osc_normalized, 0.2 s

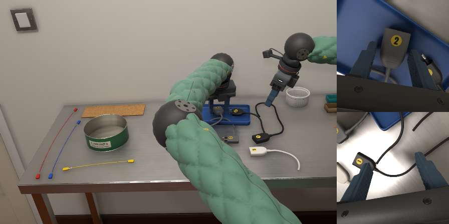R 688 -394 927, 33 10 -94, 30 -95 0, 66. L 884 -337 830, 17 -11 -98, -54 -84 0, 48. Camera 91 549 1564, 66 -53 -53, -66 -74 -9

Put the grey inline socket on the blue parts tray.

[0.000, 0.000, 0.000, 0.000, 0.000, 0.000, -0.20, 0.000, 0.002, 0.047, 0.000, 0.000, 0.000, 0.12]
